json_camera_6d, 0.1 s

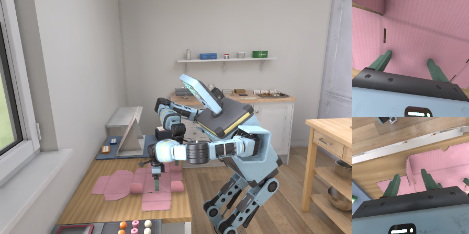R 3 273 1596, -5 96 27, 5 27 -96, 56. L -106 377 1459, 1 96 27, -6 -27 96, 94. Base. Camera 1567, -3 -96 -27
{"right": {"position": [0.003, 0.273, 1.596], "rotation": [0.997, 0.037, 0.063, 0.050, 0.269, -0.962], "gripper": 0.056}, "left": {"position": [-0.106, 0.377, 1.459], "rotation": [-0.998, 0.027, -0.053, -0.059, -0.265, 0.962], "gripper": 0.094}, "base": [0.000, 0.000, 0.000]}

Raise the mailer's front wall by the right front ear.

{"right": {"position": [0.008, 0.294, 1.603], "rotation": [0.989, 0.128, 0.079, 0.042, 0.269, -0.962], "gripper": 0.050}, "left": {"position": [-0.104, 0.391, 1.463], "rotation": [-0.998, 0.033, -0.055, -0.062, -0.247, 0.967], "gripper": 0.096}, "base": [0.000, 0.000, 0.000]}
